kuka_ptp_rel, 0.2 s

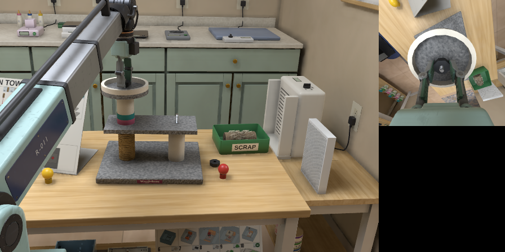R joints 16 106 173 173 0 -105 100, 800 -208 1022, 0 0 -100, 90 -43 0, 34. Torso joints 543. Base. Camera -460 -279 1405, 91 -10 -39, -10 -99 3

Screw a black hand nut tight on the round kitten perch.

PTP_REL {A1 -0.01, A2 -0.01, A3 0.1, A4 0.1, A5 -0.04, A6 -0.06, A7 24.14}
GRIP(0.4)
